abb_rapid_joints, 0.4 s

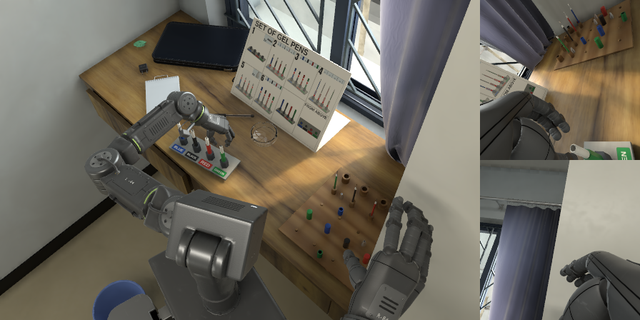R joints 54 143 14 123 -6 21 -153, 235 -120 1640, 53 74 -42, 65 -3 76, 81, tips 13 -10 103, 18 89 104, 3 90 105, -11 90 102, -24 88 86. L joints 121 121 -121 96 104 -66 -57, 300 557 1021, -2 1 -100, -87 50 2, 23, tips 12 -21 105, 20 -57 106, 5 -57 105, -8 -34 55, -18 -33 50. Torso joints 842. Base. Camera 5 -276 2165, 22 53 -82, 87 -49 -8
T_ROB_R: MoveAbsJ [54.4,143.2,14.1,123.1,-5.7,21.5,-153.5], vmax, fine, tool0;
T_ROB_R: g_MoveTo 80.6;
T_ROB_R: Set_thumb [12.6,-10.4,103.3];
T_ROB_R: Set_index [17.7,89.0,104.3];
T_ROB_R: Set_middle [3.3,89.6,105.3];
T_ROB_R: Set_ring [-10.5,89.9,102.2];
T_ROB_R: Set_little [-23.7,87.9,85.8];
T_ROB_L: MoveAbsJ [120.8,120.6,-121.2,96.0,104.0,-65.9,-56.9], vmax, fine, tool0;
T_ROB_L: g_MoveTo 23.4;
T_ROB_L: Set_thumb [12.0,-21.3,105.0];
T_ROB_L: Set_index [20.3,-57.3,105.5];
T_ROB_L: Set_middle [4.9,-57.2,105.4];
T_ROB_L: Set_ring [-8.2,-34.2,55.3];
T_ROB_L: Set_little [-17.6,-32.7,49.9];
Set_torso [841.9];
Set_base [0.0,0.0,0.0];

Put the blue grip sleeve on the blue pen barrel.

T_ROB_R: MoveAbsJ [54.6,143.2,14.0,123.3,-5.7,21.4,-153.5], vmax, fine, tool0;
T_ROB_R: Set_thumb [12.5,-10.3,103.3];
T_ROB_L: MoveAbsJ [119.8,117.2,-124.6,110.7,93.5,-55.9,-32.0], vmax, fine, tool0;
T_ROB_L: g_MoveTo 23.8;
T_ROB_L: Set_thumb [12.1,-21.5,105.0];
T_ROB_L: Set_index [20.2,-57.1,105.5];
T_ROB_L: Set_middle [4.9,-57.4,105.4];
T_ROB_L: Set_ring [-8.4,-33.6,54.8];
T_ROB_L: Set_little [-18.3,-32.7,50.2];
Set_torso [842.9];
Set_base [0.1,0.0,0.0];
